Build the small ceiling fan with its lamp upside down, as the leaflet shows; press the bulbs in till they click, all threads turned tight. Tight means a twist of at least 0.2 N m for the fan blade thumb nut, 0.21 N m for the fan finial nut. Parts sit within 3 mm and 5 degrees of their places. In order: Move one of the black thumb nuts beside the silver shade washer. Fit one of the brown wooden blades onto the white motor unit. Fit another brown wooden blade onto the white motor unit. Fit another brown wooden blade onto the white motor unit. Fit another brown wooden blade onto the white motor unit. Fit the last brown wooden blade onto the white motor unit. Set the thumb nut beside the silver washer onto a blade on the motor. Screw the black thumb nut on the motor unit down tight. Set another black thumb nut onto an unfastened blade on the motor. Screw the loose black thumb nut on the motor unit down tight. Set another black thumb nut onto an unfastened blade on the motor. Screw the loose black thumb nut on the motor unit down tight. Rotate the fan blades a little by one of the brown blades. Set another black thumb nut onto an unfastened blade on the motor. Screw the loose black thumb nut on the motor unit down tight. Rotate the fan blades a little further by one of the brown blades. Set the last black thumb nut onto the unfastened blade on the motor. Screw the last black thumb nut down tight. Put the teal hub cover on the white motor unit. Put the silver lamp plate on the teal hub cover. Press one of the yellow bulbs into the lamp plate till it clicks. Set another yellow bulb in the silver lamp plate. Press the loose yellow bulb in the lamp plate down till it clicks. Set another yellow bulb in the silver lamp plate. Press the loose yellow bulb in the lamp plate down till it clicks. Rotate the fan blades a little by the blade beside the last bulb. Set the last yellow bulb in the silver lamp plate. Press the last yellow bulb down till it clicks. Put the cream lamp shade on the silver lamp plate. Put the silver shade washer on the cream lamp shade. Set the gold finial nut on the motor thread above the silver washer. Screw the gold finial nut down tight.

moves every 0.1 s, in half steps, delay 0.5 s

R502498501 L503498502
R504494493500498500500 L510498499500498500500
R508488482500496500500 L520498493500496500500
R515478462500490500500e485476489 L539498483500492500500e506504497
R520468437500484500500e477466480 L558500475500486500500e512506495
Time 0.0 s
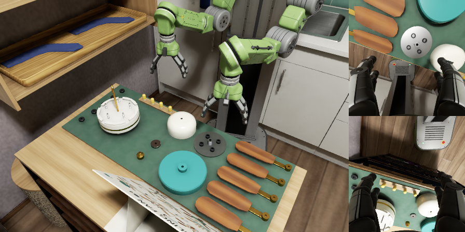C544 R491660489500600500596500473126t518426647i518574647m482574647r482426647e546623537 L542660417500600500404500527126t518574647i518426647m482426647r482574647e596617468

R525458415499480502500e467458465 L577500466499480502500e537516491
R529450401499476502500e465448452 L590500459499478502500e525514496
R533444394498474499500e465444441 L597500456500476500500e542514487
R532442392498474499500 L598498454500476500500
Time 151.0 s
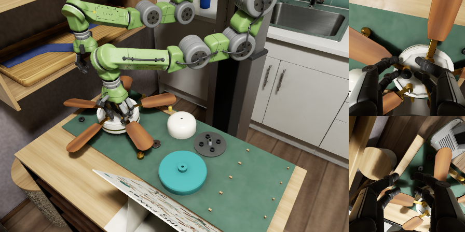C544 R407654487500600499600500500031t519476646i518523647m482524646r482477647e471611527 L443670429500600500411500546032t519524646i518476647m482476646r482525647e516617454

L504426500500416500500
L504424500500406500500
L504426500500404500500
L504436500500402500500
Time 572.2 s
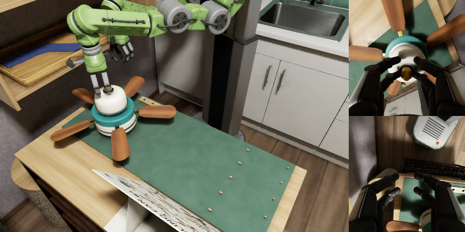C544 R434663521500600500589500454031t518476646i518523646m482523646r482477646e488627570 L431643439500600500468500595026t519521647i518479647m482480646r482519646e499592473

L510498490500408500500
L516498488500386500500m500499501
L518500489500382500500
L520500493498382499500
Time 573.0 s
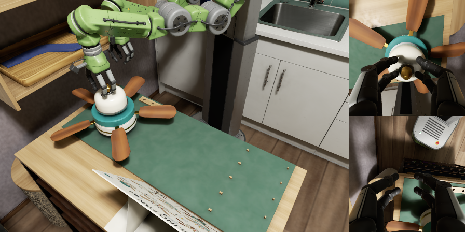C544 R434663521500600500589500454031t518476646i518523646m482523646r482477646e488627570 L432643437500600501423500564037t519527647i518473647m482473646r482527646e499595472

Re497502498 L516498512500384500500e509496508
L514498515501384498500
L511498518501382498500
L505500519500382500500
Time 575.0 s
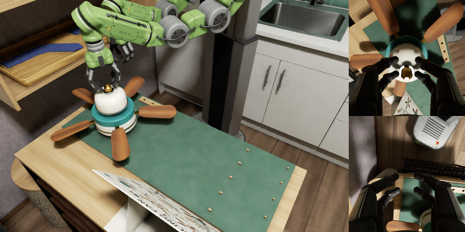C544 R434662521500600500589500454031t518476646i518523646m482523646r482477646e488627570 L432643444501600500584499554031t519523647i518476647m482476647r482525647e497607475

L521496507502618501500t500482491i500526485m500536480r500464480
L521496503500618500500t500489495i500516492m500533483r500467483
L522496499500618500500t500496498i500506497m500524489r500476489
L519496495500618500500t500503501i500497502m500514495r500486495
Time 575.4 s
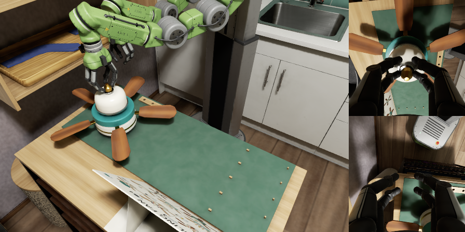C544 R434663521500600500589500454031t518476646i518523646m482523646r482477646e488627570 L431643443501600500566499575019t519517647i518483647m482480647r482521648e497608474

L517496491500618500500t500510503i500487505m500504499r500496499
L516496488500618500500t500510503i500487505m500503499r500496499
L512496486500618500500t500503501i500495502m500509497r500490497
L509498484500618500500t500488495i500515492m500524490r500476489
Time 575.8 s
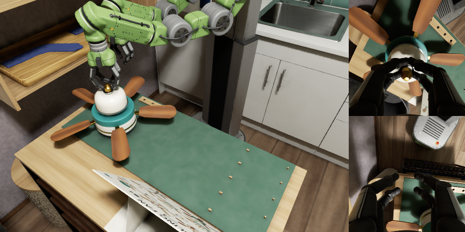C544 R434663521501600500589500454031t518476646i518523646m482523646r482477646e488627570 L435643445500600501600500501000t519508642i518498640m482482646r482517646e501607476

L504498484499618502500t500478489i500530482m500536480r500464480
L500496484499620502500t500480490i500527483m500537479r500462478
L496496486499618502500t500489494i500515491m500534482r500466481
L494496487500618500500t499496498i500506497m500525489r500474488
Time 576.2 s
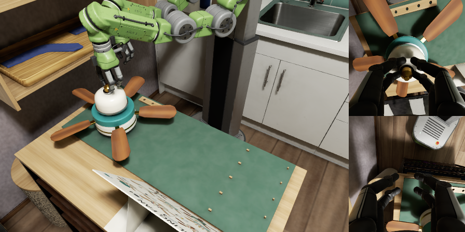C544 R435662521500600500589500454031t518476646i518523646m482523646r482477646e488627570 L439643443500600501556500417012t519516645i518488644m482481646r482519647e505603476

L490496490500618500500t499503501i500497502m500515494r500484494e485484489
L488496493499618502500t500510503i500488505m500505498r500494498e484496491
L486496497499618502500t500510503i500486505m500503499r500496499e483496493
L484496500499620502500t500503501i500495502m500510497r500490497e482492495
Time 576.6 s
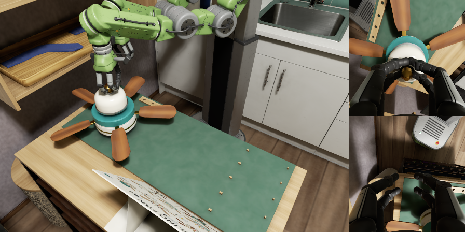C544 R434662521500600500589500454031t518476646i518523646m482523646r482477646e488627570 L439643439500600501472501404000t519508641i518498639m482482646r482518646e506598475

L485496505502618501500t500488495i500515492m500525489r500475488e484492496
L486496508502618501500t500477489i500531482m500537479r500462479e485494498
L487496511499618502500m500537479r500462478e487494502
L491496516499618502500t500489495i500515492m500533482r500466482e491494504
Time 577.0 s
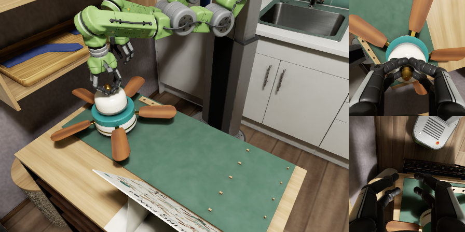C544 R434663521500600500589500454031t518476646i518523646m482523646r482477646e488627570 L437643436501600500408501460002t518512643i518494641m482482646r482519646e503594473

L493496517500612500500t500493497i500509496m500529486r500471486e491494504
L498496512502574501500t500500499i500501500m500521491r500479491e493496500
L500496507502534501500t500512503i500485505m500504498r500496498e496496500
L502496504t500520505i500474507m500493501r500508501
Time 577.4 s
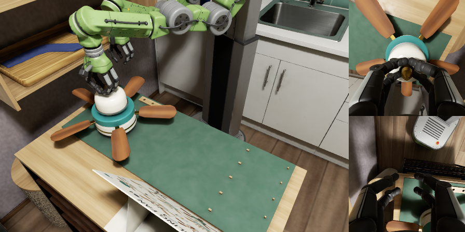C544 R434663521500600500589500454031t518476646i518523646m482523646r482477646e488627570 L433643436501600501411500546000t518508641i518497639m482482646r482518646e500593472

L503496502500502500500t500518504i500475506m500491500r500509500
Lt500510502i500485503m500491500r500510500
Lm500495500r500505500
L504500500500492500500t500500501i500499500m500499500r500501500
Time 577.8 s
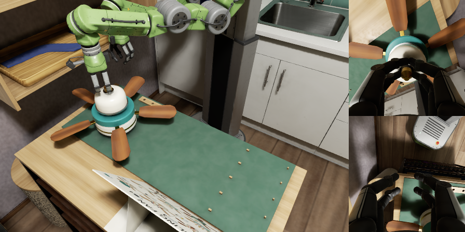C544 R434662521500600500589500454031t518476646i518523646m482523646r482477646e488627570 L431643438501600500463500593000t518509642i518498640m482482646r482518646e499592473

L507500495500454500500t500499500
L510500490500412500500
L514498487500392500500
L517498491500390500500
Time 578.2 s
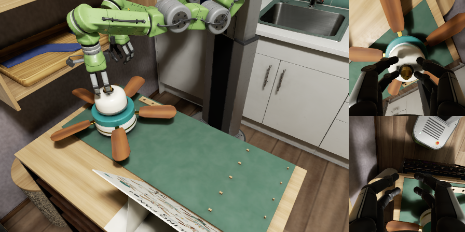C544 R434662521500600500589500454031t518476646i518523646m482523646r482477646e488627570 L431643439500600500470500596039t518528646i518473647m482474646r482526646e499592473

L517498494500390500500t500499500i500501500
L518498497500390500500
L521498500501390498500
L519498504501390498500
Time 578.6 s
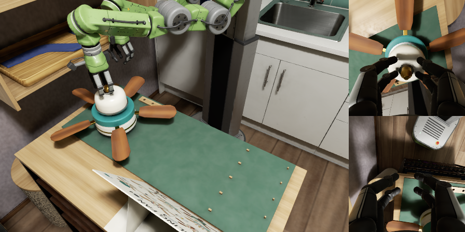C544 R434663521500600500589500454031t518476646i518523646m482523646r482477646e488627570 L431643438500600500441500580040t518528646i518472647m482473646r482527646e499594473

L518500508500390500500e505512503
Re497502498 L517498510498390499500e512498507
L515498513500390500500
L512500516501390498500
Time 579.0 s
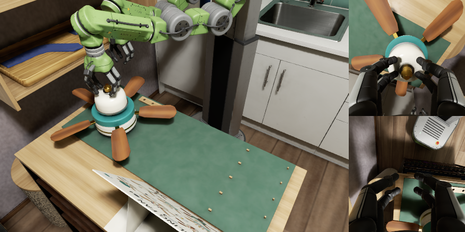C544 R434662521500600500589500454031t518476646i518523646m482523646r482477646e488627570 L434643436500600500402500521039t518527646i518472647m482473646r482527646e501599472

L509500517501390498500
L504498516500390500500
L502498517500390500500
L499498518501390498500t500498500i500503500m500502500r500498500
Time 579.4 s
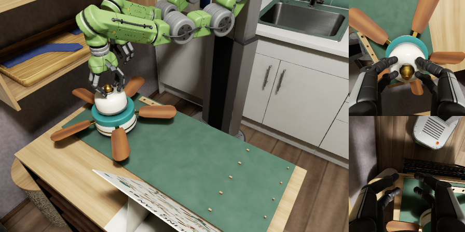C544 R434662521501600500589500454031t518476646i518523646m482523646r482477646e488627570 L438643437500600500424500435038t518527646i518473647m482473646r482527646e503602473

L497498517501390498500t500492500i500508500m500508500r500492500
L496498516500396500500t500494500i500505500m500505500r500495500
L496498511500430500500t500493498i500511497m500511497r500489497
L500498504500476500500t500499500i500502500m500501500r500499500
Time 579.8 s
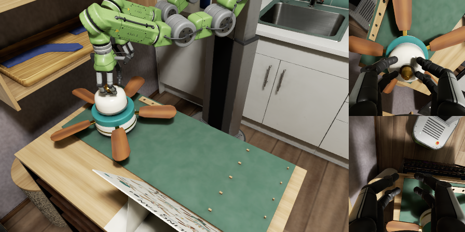C544 R434663521500600500589500454031t518476646i518523646m482523646r482477646e488627570 L439643440500600500497500400038t518527646i518473647m482473646r482527646e504607474

L506498497500536500500t500497501i500504501m500499501r500501501
L510496490500586500500r500502501
L511498485500608500500t500498499i500503499m500504499r500496499
L509498484502610501500t500487494i500520491m500522492r500478492
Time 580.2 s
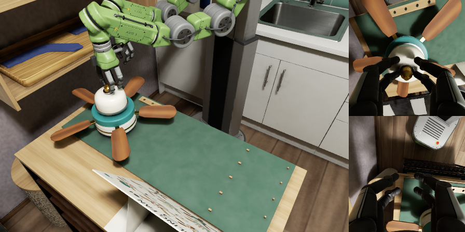C544 R434662521500600500589500454031t518476646i518523646m482523646r482477646e488627570 L438643443500600500570500428027t518521646i518478647m482478646r482522646e503608476

L506498485502610501500t500477489i500532482m500535483r500465483
L502498485499610502500t500476488i500533480m500539479r500461479
L497496485499610502500t500486493i500520489m500535482r500465482
L495496488499612502500t500510504i500486506m500502501r500498501
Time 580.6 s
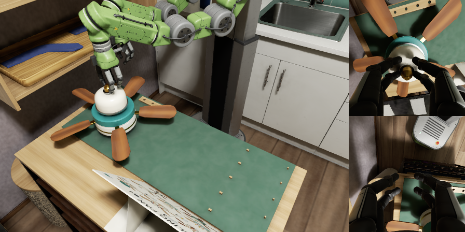C544 R434663521500600500589500454031t518476646i518523646m482523646r482477646e488627570 L439643443501600500555500417019t518518647i518483647m482478647r482522647e503606476

L493496489499612502500i500485506r500497501
L489496491500612500500t500509503
L488498493500610500500i500493502m500505499r500494499
L488498498499610502500m500505499r500494499
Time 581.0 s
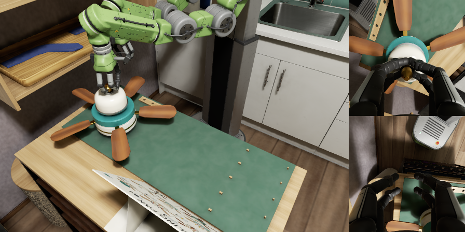C544 R434663521500600500589500454031t518476646i518523646m482523646r482477646e488627570 L439643439500600501477501403000t518507642i518497640m482482646r482518646e505602474

L487498502499612502500m500506499r500493499e488492498
L485498505499612502500m500507498r500492498e485500498
Re498494499 L487498506500610500500t500499501m500508498r500492498e485500498
L490498510500610500500i500501500m500508497r500492497e486496501
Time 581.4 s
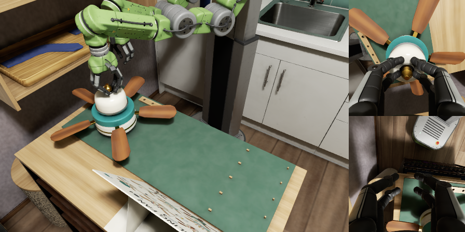C544 R434662521500600500589500454031t518476646i518523646m482523646r482477646e488627570 L437643436501600501413501451015t518516646i518485646m482481647r482520648e503596473

L491498511502610501500t500499500m500509497r500491497e492498502
L495498513501604503500t500503500i500498500m500506497r500493497
L497498510499570502500t500509499i500492500m500500497r500500497
L501498505500532500500t500510500i500490500m500496498r500504497
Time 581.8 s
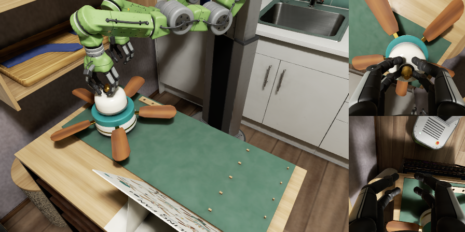C544 R435663521500600500589500454031t518476646i518523646m482523646r482477646e488627570 L434643436500600500405500531018t518517646i518483646m482481648r482519648e501593472

L501498503500510500500m500495498r500505497
L503498502m500495499r500506499
Li500498500m500496501r500505501
hold
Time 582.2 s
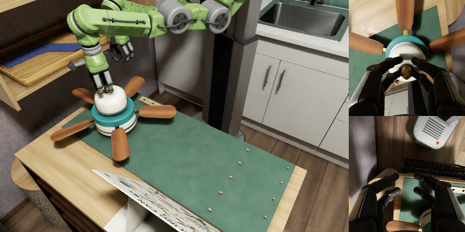C544 R434662521500600500589500454031t518476646i518523646m482523646r482477646e488627570 L431643438500600500457500590017t518517647i518483646m482481647r482519648e499592473

Lm500498501
L511498504500498500500r500501501
L523498508500494500500
L535498511500490500500
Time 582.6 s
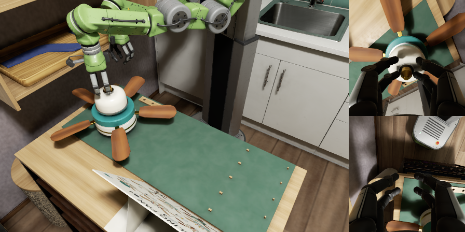C544 R434662521500600500589500454031t518476646i518523646m482523646r482477646e488627570 L431643439500600500470500596036t518526647i518474646m482477645r482523645e499591473

L542498515500484500500
L532498516500464500500
L517498514500446500500
L505500512501446498500
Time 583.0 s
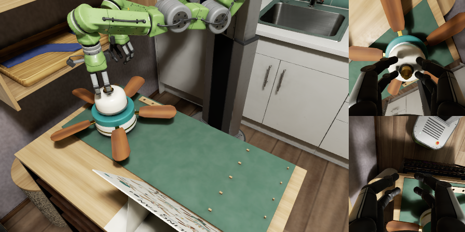C544 R434663521500600500589500454031t518476646i518523646m482523646r482477646e488627570 L431643439500600500470500595037t518527647i518473646m482473646r482527646e500592474

L499500509501456498500
L500500504500474500500
hold
hold
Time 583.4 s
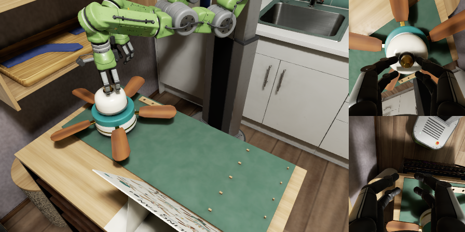C544 R435662521500600500589500454031t518476646i518523646m482523646r482477646e488627570 L438643442500600500456500590037t518527647i518473646m482473646r482527647e506596476

hold
L502498501t500497500i500502500m500502500r500497500
Lt500492500i500508500m500507500r500492500
Lt500488500i500512500m500511500r500488500
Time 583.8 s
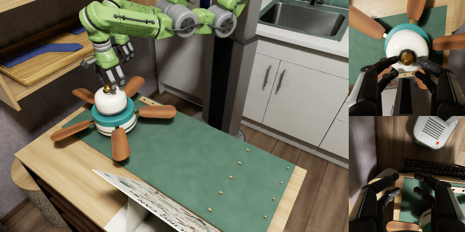C544 R434663521501600500589500454031t518476646i518523646m482523646r482477646e488627570 L438643443500600500430500571037t518527647i518473646m482473646r482527647e506599477

Lt500489500i500512500m500511500r500488500
L503498502t500497499i500504499m500503499r500496499
Lt500483491i500525488m500520490r500479489
Lt500469482i500543472m500536476r500464475
